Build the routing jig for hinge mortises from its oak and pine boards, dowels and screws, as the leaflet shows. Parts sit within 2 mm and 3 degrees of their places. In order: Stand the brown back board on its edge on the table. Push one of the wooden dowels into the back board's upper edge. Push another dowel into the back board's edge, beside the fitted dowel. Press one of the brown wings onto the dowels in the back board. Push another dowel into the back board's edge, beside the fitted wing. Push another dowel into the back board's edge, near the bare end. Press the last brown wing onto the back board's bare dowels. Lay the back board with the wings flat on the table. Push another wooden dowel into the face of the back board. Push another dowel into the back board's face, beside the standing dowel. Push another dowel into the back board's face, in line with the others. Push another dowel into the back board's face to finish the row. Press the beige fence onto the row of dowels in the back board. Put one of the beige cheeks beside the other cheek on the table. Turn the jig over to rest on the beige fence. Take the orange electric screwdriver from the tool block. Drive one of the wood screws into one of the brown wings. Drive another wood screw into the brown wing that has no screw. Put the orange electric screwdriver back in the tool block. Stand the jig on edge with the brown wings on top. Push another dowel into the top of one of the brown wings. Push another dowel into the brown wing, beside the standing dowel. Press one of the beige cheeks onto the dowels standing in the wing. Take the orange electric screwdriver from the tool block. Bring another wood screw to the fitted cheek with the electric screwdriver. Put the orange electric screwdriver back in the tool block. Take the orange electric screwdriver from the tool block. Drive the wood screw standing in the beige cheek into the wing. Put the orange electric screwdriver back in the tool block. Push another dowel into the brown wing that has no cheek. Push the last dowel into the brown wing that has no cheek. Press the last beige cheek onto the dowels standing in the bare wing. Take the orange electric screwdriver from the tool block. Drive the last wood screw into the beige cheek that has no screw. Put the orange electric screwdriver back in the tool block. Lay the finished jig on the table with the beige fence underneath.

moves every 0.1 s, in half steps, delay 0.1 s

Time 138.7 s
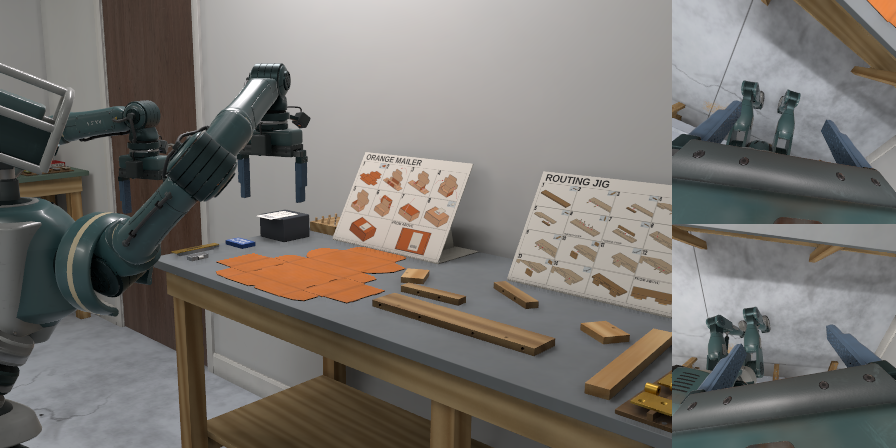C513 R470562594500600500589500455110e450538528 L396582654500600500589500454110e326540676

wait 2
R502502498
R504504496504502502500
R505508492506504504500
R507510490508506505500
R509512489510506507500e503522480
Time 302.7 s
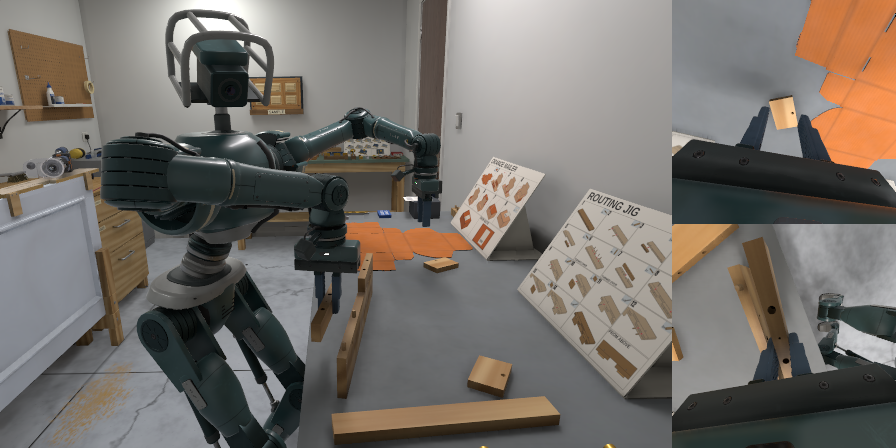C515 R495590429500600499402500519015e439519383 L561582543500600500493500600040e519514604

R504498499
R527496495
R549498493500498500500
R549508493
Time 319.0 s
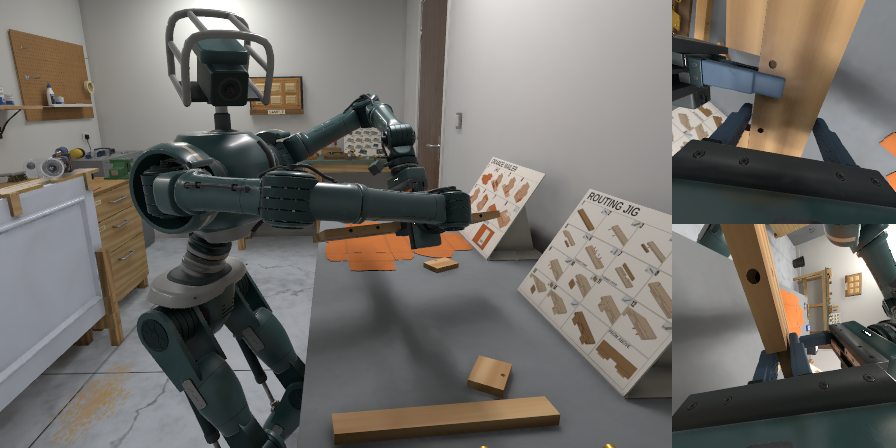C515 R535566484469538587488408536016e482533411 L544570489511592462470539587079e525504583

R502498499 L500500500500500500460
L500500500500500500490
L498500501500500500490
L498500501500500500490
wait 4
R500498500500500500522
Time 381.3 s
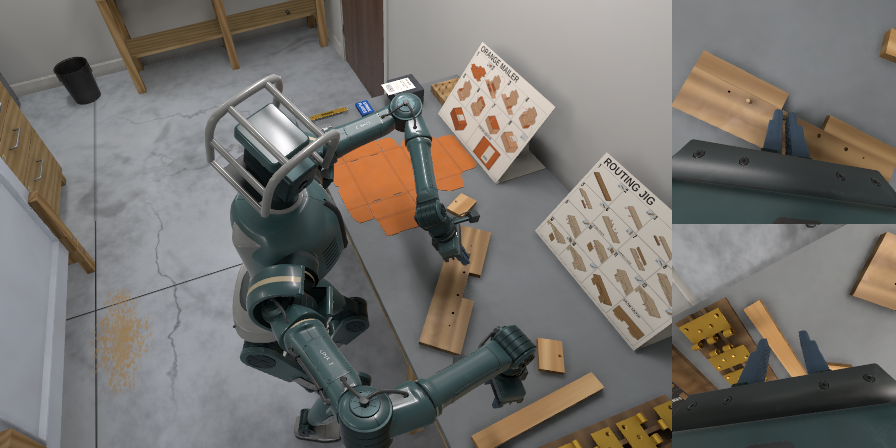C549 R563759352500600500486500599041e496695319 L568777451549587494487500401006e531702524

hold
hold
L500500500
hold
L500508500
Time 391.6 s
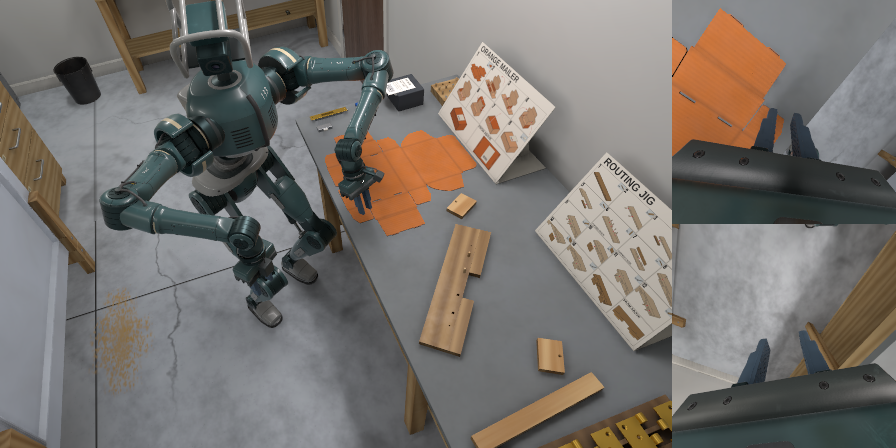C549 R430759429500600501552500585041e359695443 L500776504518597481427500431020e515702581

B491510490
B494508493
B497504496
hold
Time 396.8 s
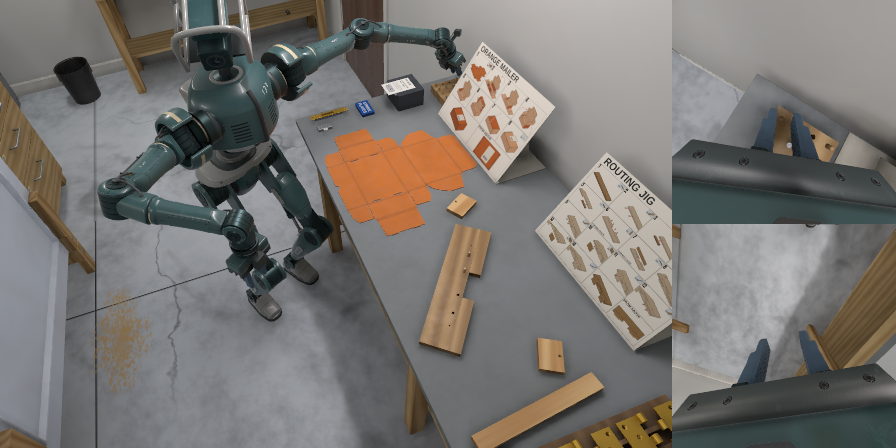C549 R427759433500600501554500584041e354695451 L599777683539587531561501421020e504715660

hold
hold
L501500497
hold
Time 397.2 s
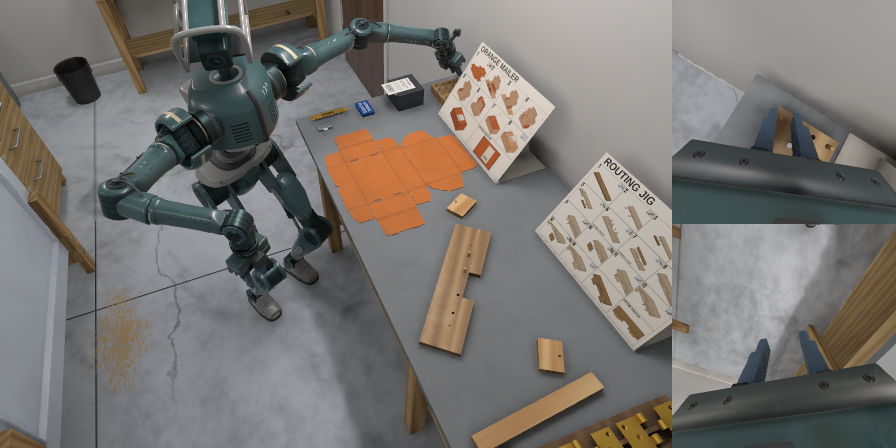C549 R427759433500600501554500584041e354695451 L599777683540586531561500421020e504715660

L501500497
L501500497
L501500497
hold
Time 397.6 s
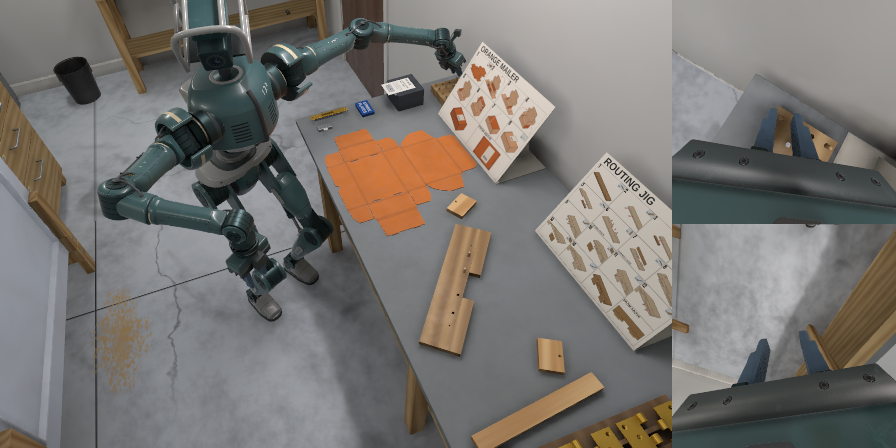C549 R427759433500600501554500584041e354695451 L599777683540586531561500421020e504715660

hold
L498516501
L498530501501502502500
L499534503
L501528502500500500500
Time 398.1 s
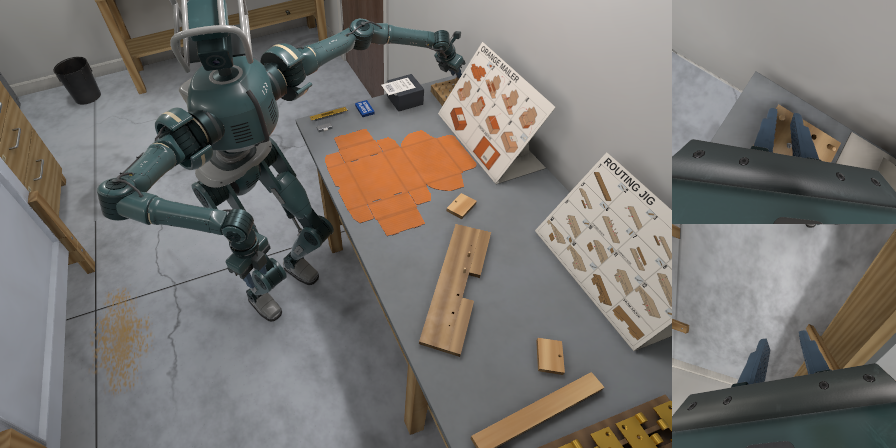C549 R426759433500600501554500584041e354695451 L599780683540587531561500421020e504716659

L500516500
hold
L500500500
L498500501500500500480
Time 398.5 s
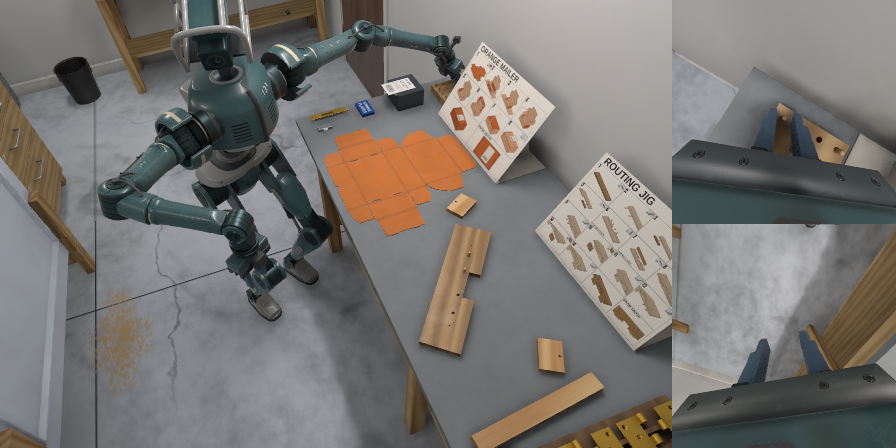C549 R427759433500600501554500584041e354695451 L599784683540587531561500421020e505716658

hold
L500500500
hold
hold
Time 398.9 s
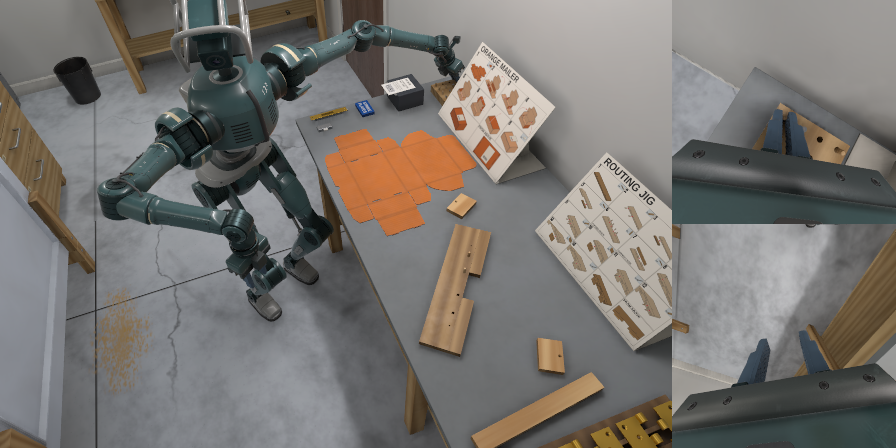C549 R426759433500600501554500584041e354695451 L599784683540587531561500421007e505716658

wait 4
L499500503
hold
hold
hold
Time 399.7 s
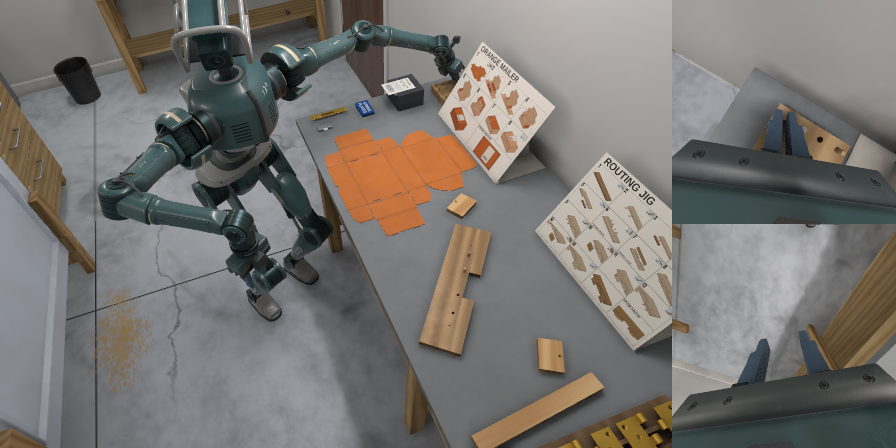C549 R426759433500600501554500584041e354695451 L599784683540587530561500421006e505716658

L500478500
L500452500
L500428500
L500414500
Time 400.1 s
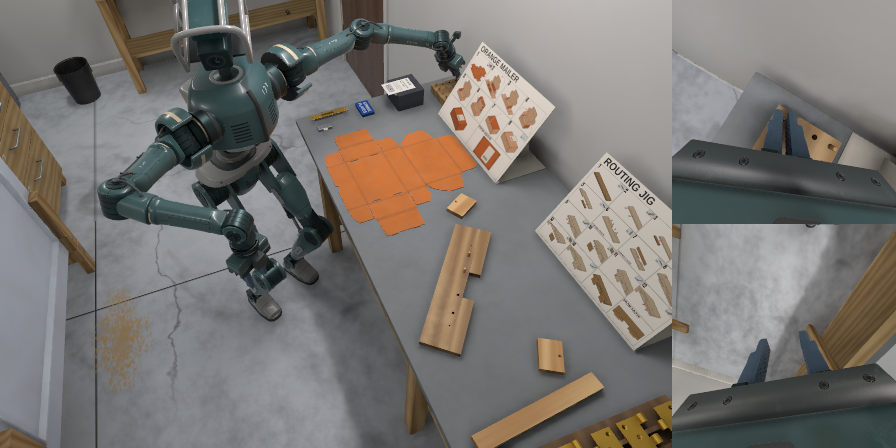C549 R427759433500600501554500584041e354695451 L599777683540587530561500421006e504715660

L500408500
L499406503
L498414501
L500424500
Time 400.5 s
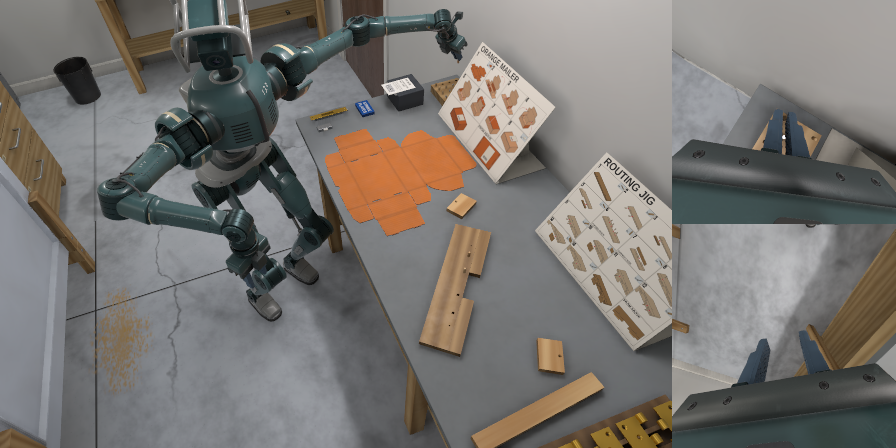C549 R426759433500600501554500584041e354695451 L599758683540587530561500420006e502713662

L502440499
L502454499
L500474500
hold
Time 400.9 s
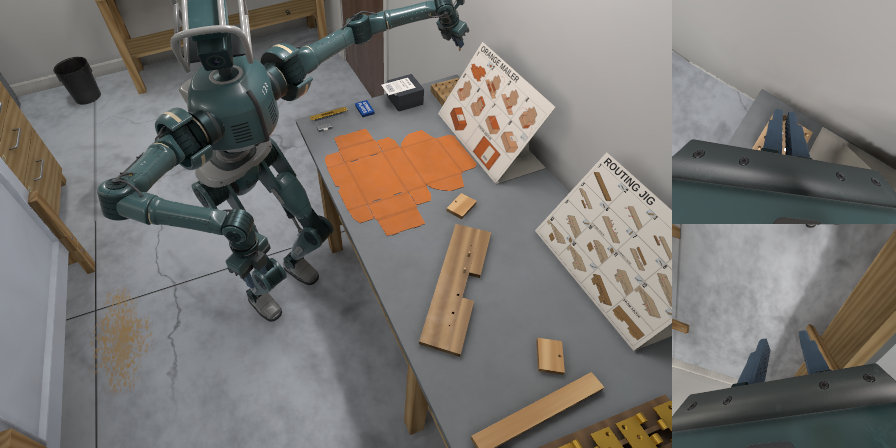C549 R427759433500600501554500584041e354695451 L599747683540587530561500421006e503711661

hold
hold
B501499501
B502497502
B505494505
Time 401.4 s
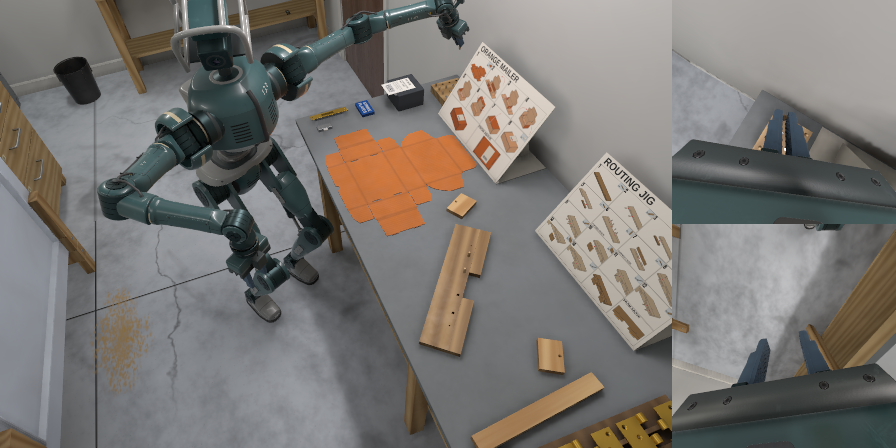C549 R427759433500600501554500584041e354695451 L599746683540587531561500421006e503711661

B508491508
B510489510
B513486513
B515483515
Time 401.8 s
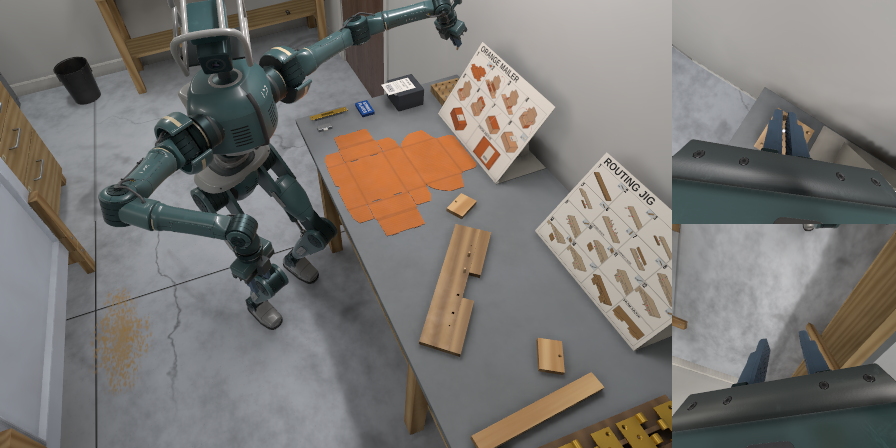C549 R430759429500600501552500585041e357695446 L596746683539587532563500422006e501711658

B518480518
B520477520
B522475522
B524473524
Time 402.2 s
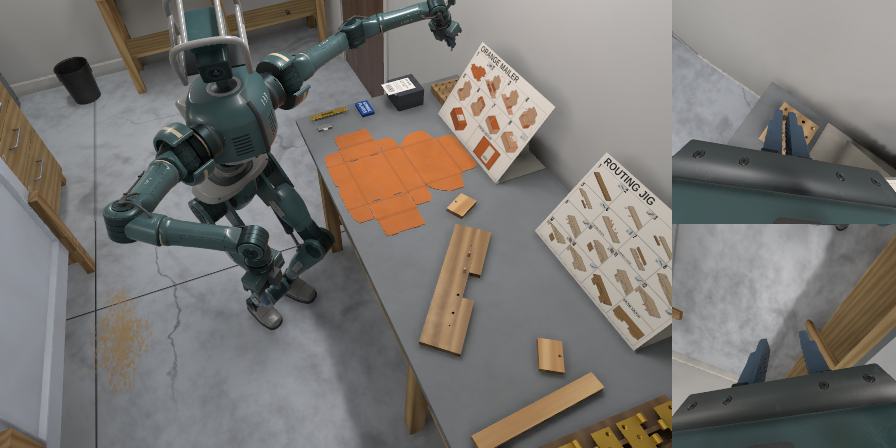C549 R438759419500600500547500588041e364695433 L590746682537587534567500426006e497711653

B526471526
B528469528
B530467530
B532465531
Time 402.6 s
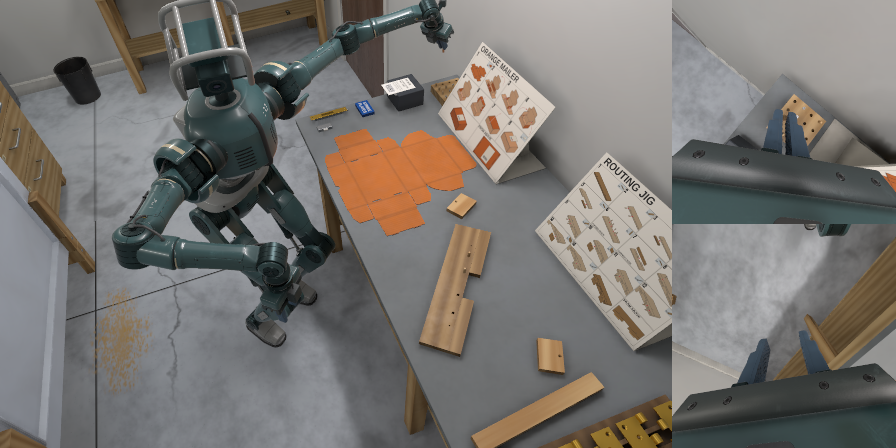C549 R451759406500600501540500592041e375695415 L581746680534587536573500431006e491711644

B533464532
B534464533
B535462535
B535461535
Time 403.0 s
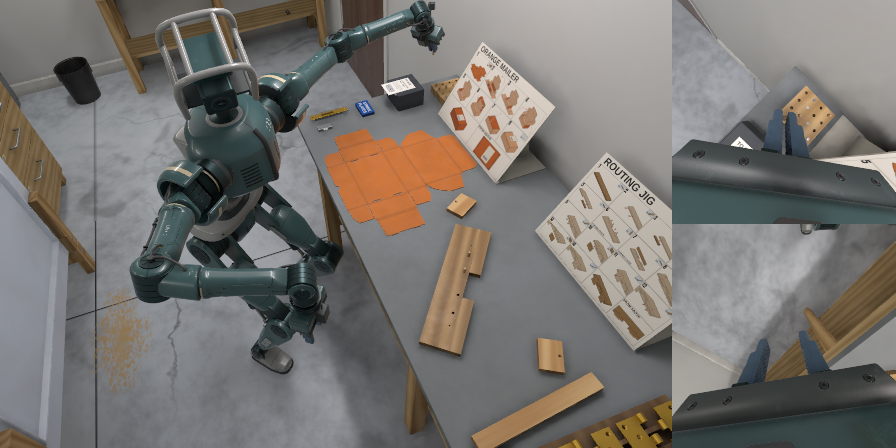C549 R468759391500600501531500595041e391695393 L571746677531587540579500439006e485711632

B536461536
B537461536
B537460536
B536460536
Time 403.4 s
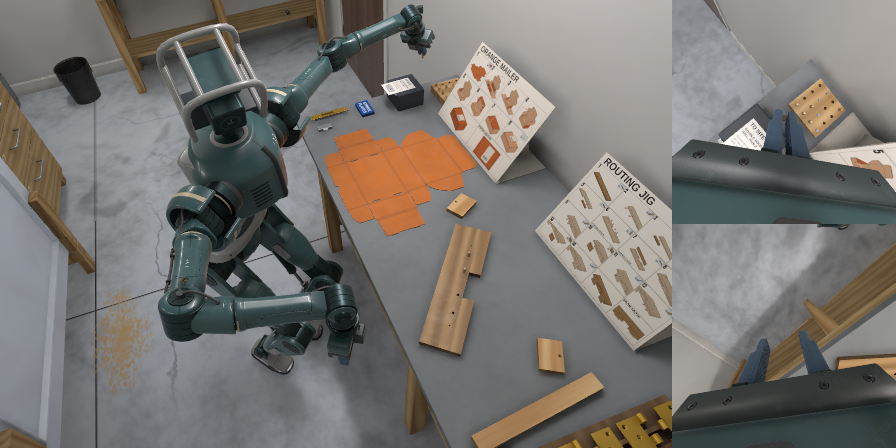C549 R488759377500600500521500598041e411695371 L561746672526587543585500447006e480711619

B536461536
B536461535
B535461535
B534463534
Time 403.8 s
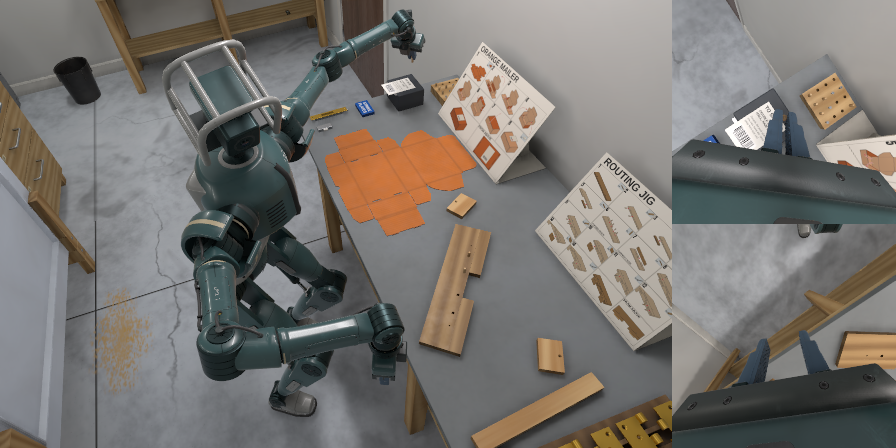C549 R509759365500600500511500599041e434695351 L551746666522587545590500456006e476711605

B533464533
B532465531
B530467530
B528469528
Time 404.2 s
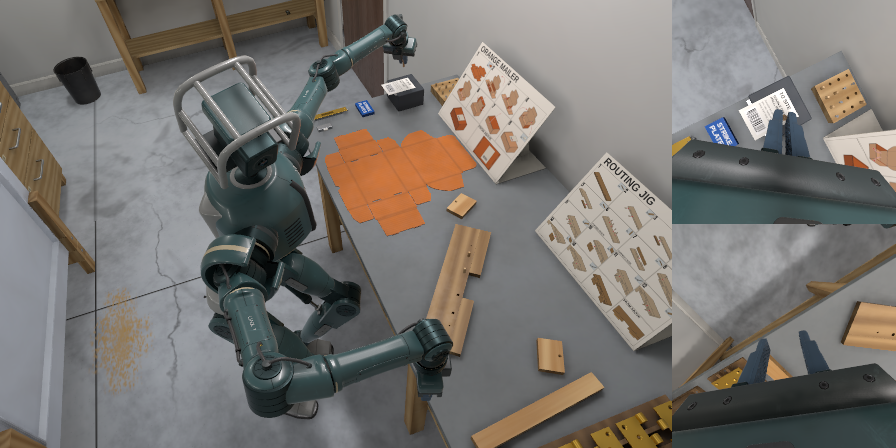C549 R530759356500600500501500600041e456695335 L542746660517587547594500465006e473711591

B526471526
B525473524
B522475522
B520477521
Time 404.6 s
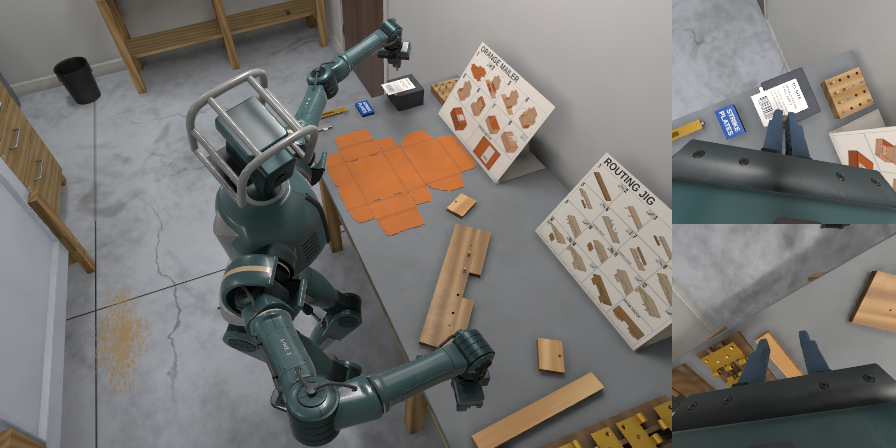C549 R546759351500600500494499600041e475695323 L536746654514587548596500472006e472711580

B518479519
B516482516
B513485513
B511488510
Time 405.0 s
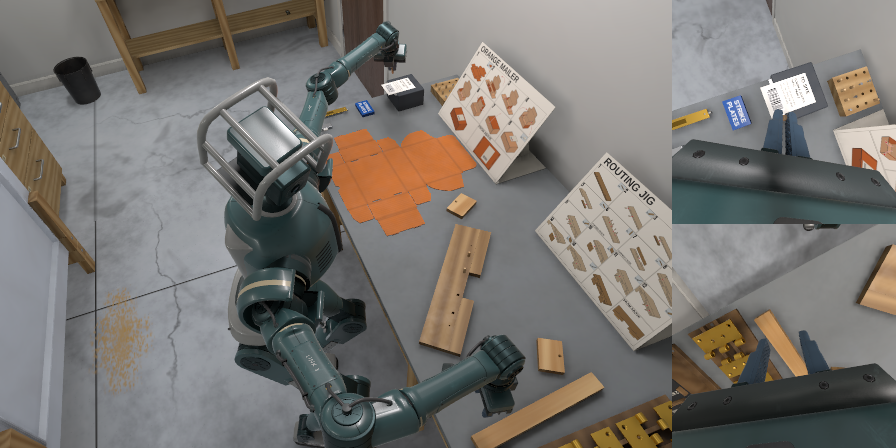C549 R558759347499600500488499599041e489695316 L531746650511587549597500478006e472711572

B508491508
B505494506
B503497503
hold
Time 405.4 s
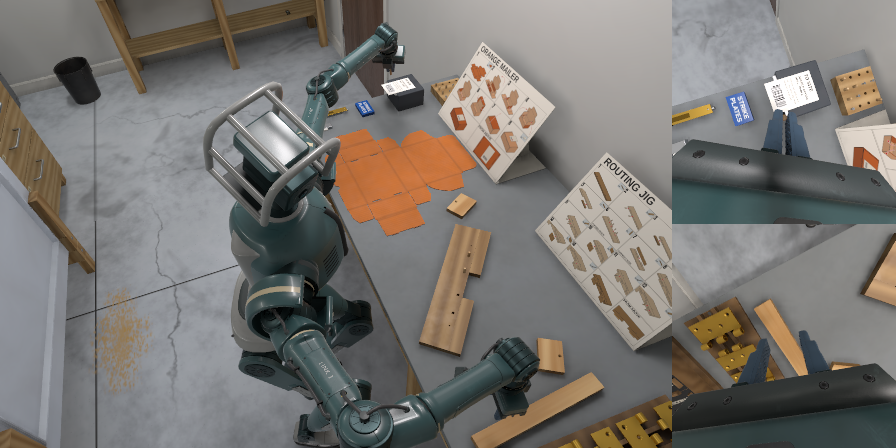C549 R563759346499600500486499599041e496695313 L530746648510587549598500480006e472711569

hold
hold
L500500496
L512500476500502500500
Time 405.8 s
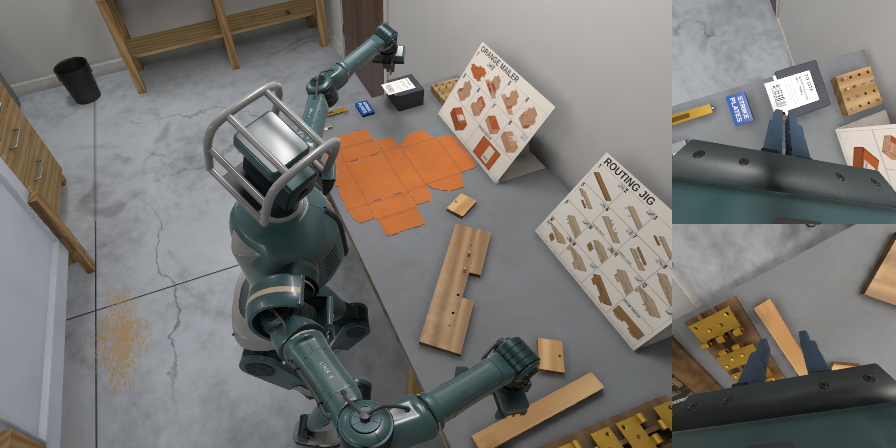C549 R563759347500600500486500599041e496695313 L530746648510587549598500480006e472711569

L526498451500506500500
L538498426498508501500
L545500410498508501500
L549500404498508501500
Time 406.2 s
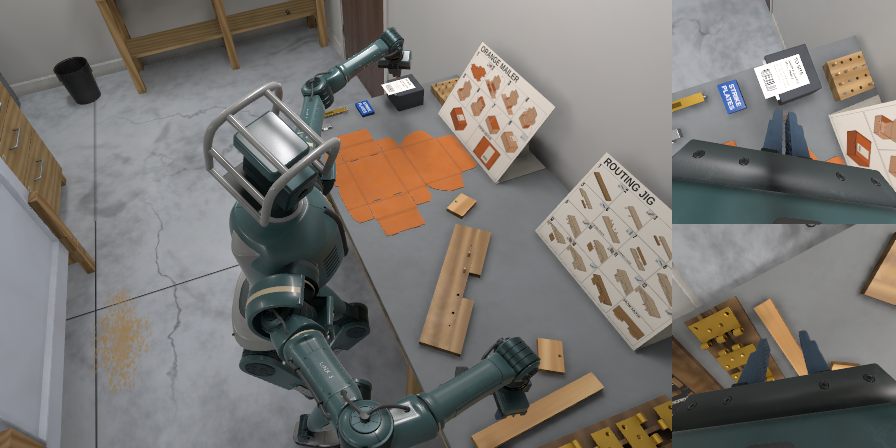C549 R563759346500600500486500599041e496695313 L536746637512587548597500476006e468712569

L552500401498510501500
L551500399496510501500
L551500399496510501500
L553500398498510501500
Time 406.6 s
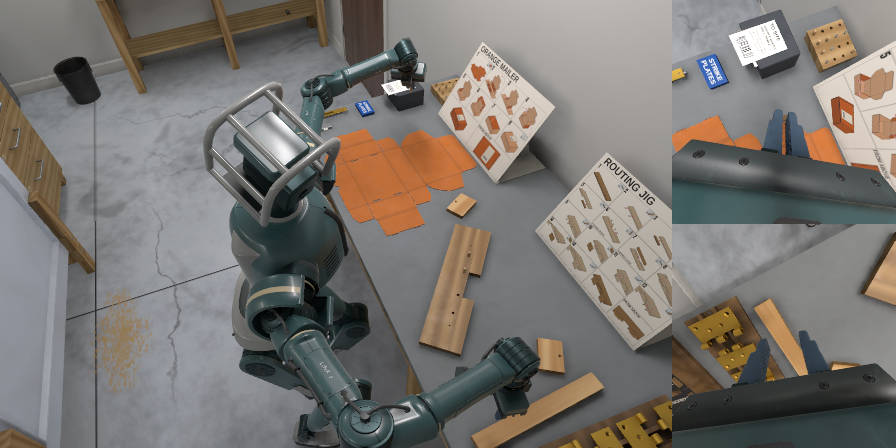C549 R563759346500600500486500599041e496695313 L547745616515587547595500469006e468713569

L553500398498510501500
L553500398498510501500
L549500400498510501500
L546500397498510501500e539480489
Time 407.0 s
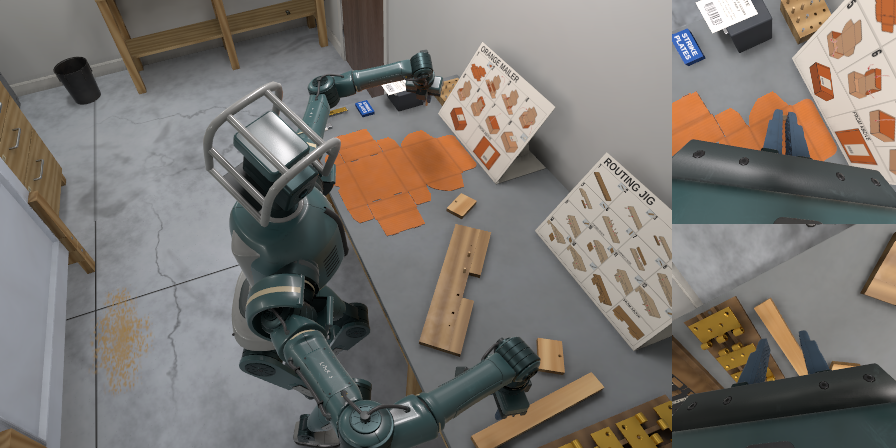C549 R563759346500600500486500599041e496695313 L558745595518587545593501462006e473711568

L540502397498510501500e534476489
L531506396497510499500
L521510391498510501500
L510514391500510500500
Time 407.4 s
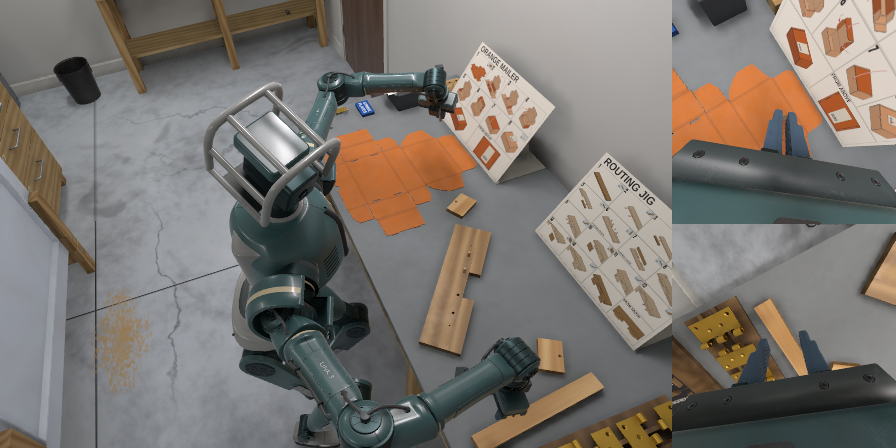C549 R563759346500600500486500599041e496695313 L566746573521588543590500456006e481707566

L500516389500510500500
L496518390498510501500
L495518391498510501500
L493520391498510501500
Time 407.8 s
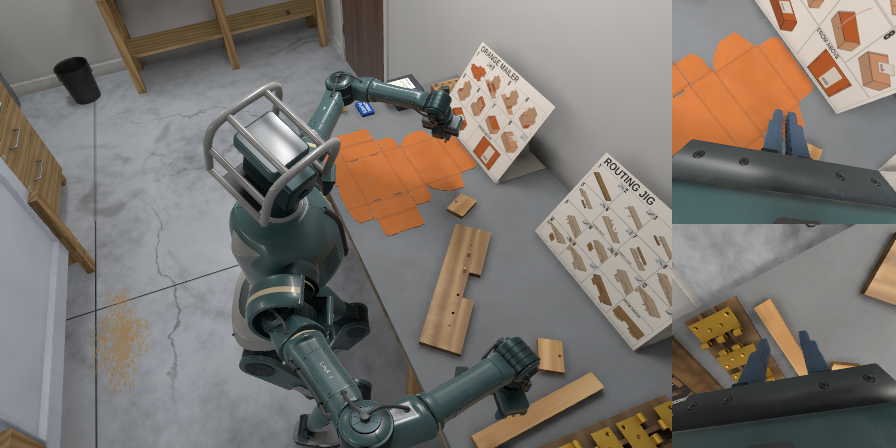C549 R563759346500600500486500599041e496695313 L566750549524588541586501450006e487706564

L492520390498510501500e545484477
L494518389498510501500e552480469
L495518391500510500500
L495518391500510500500
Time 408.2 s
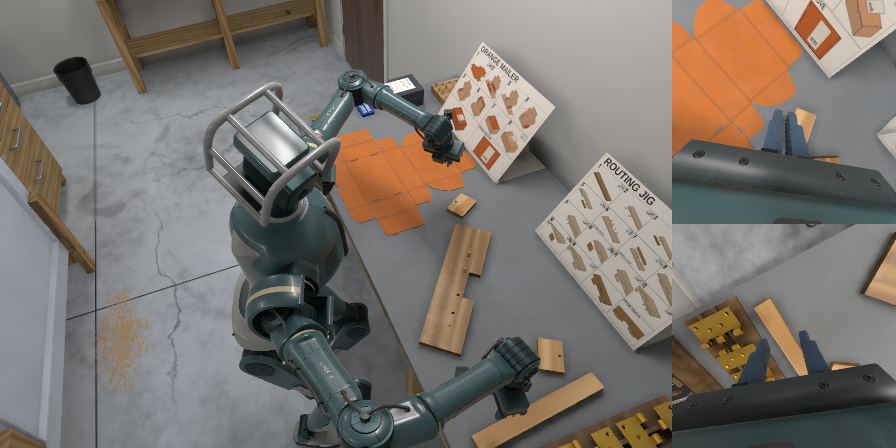C549 R563759346500600500486500599041e496695313 L565754526527588539583500444006e497703559

L495518391500510500500
L494518389498510501500
L492520390498510501500
L493518391499510498500e562488431
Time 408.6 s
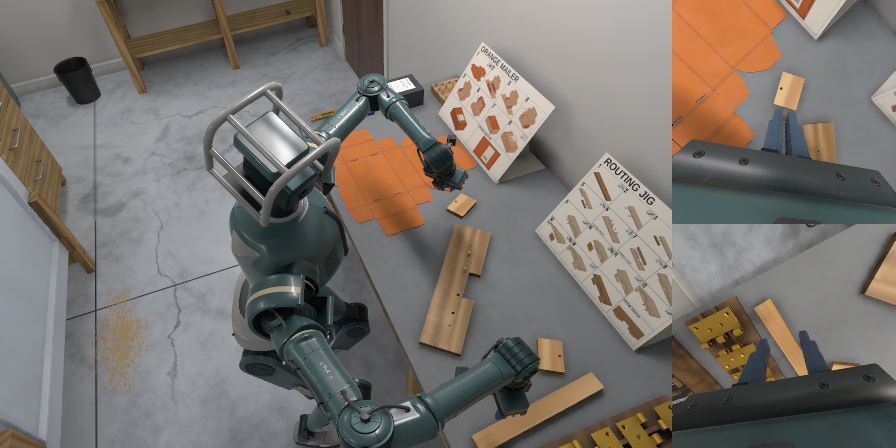C549 R563759346500600500486500599041e496695313 L564757506529588538579501438006e510701549

L495518391499510498500
L495516391500510500500
L495518391500510500500
L495518391500510500500
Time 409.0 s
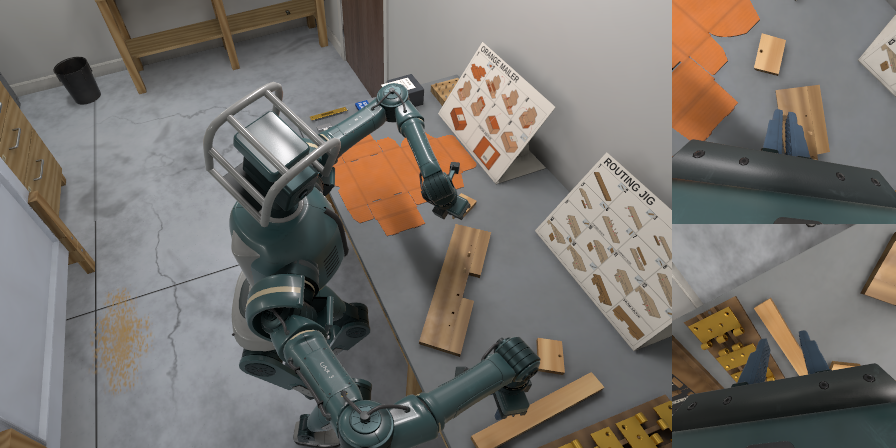C549 R563759346500600500486500599041e496695313 L563761480532588536574500432006e524700534

L492520390500512500500
L492518390499512498500
L495518391499510498500
L495518391500510500500
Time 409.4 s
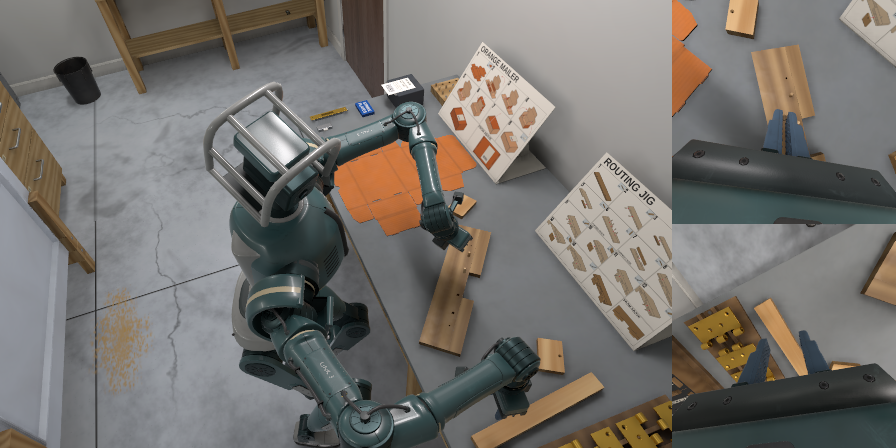C549 R563759346500600500486500599041e496695313 L562765456536587533568500427006e533701514

L493522393500510500500
L494536410499510498500
L496550433499508498500
L500556461499506498500
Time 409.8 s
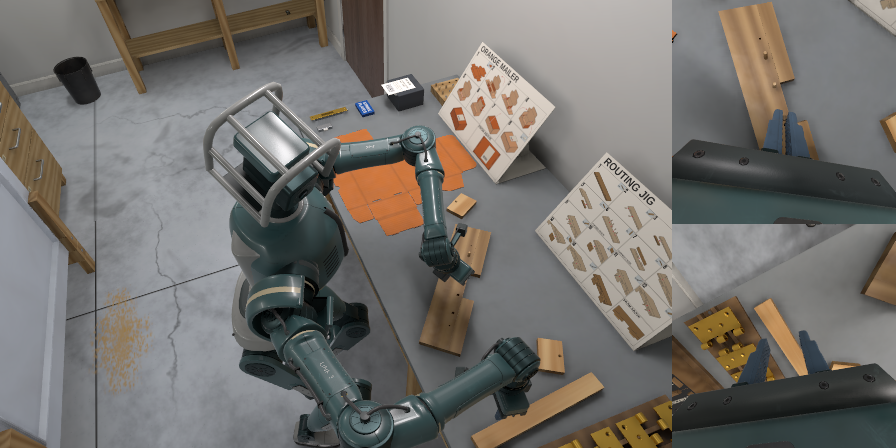C549 R563759346500600500486500599041e496695313 L561771436538587531563500423006e537705493

L501550485500504500500
L499530498
L500510500
hold
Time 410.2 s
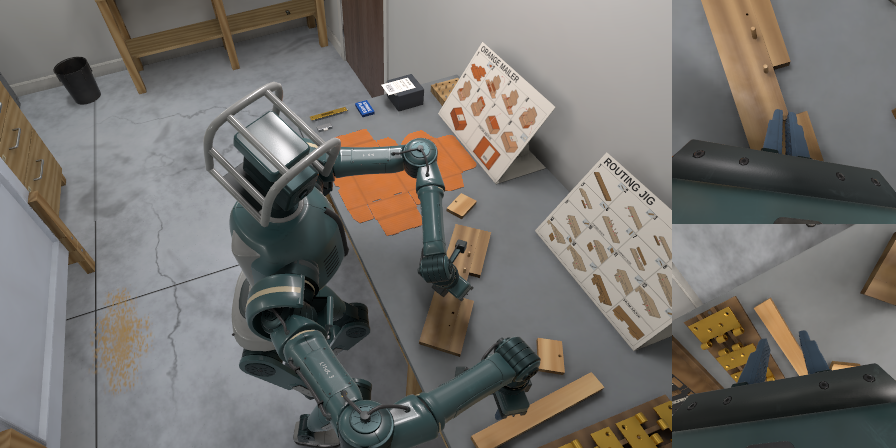C549 R563759347500600500486500599041e496695313 L561780432539587531562500421006e537711488

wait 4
L499500503
hold
hold
hold
